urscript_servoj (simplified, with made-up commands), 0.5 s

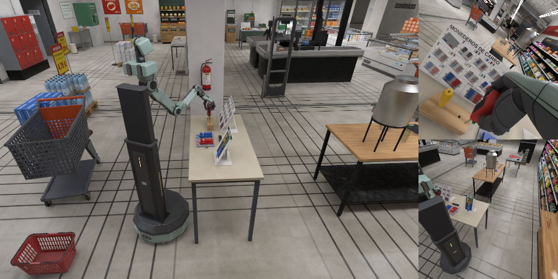R joints 16 33 84 -29 -92 45, 696 -268 1113, 0 0 -100, 37 -93 0, 36, tips 19 27 149, 31 82 150, 8 82 150, -14 52 67. Torso joints 823. Base. Camera -1429 -1126 2133, 79 32 -52, 37 -93 0
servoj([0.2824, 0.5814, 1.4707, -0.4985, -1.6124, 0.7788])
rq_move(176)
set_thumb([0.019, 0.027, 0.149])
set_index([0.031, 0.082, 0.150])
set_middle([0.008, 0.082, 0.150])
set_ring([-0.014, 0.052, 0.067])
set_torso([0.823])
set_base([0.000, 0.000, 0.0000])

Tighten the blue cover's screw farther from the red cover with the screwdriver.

servoj([0.3080, 0.3939, 1.7936, -0.5478, -1.7728, 0.7829])
rq_move(208)
set_thumb([0.023, 0.058, 0.140])
set_index([0.029, 0.066, 0.146])
set_middle([0.007, 0.069, 0.145])
set_base([0.000, 0.000, 0.0001])
